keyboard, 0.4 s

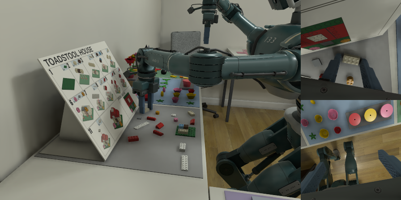R 266 105 1119, 0 100 0, 20 0 98, 110. L -12 349 846, 0 100 1, 61 -1 79, 41. Base. Camera 363, 0 35 94, 100 -1 0

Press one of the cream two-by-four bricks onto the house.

L> x41
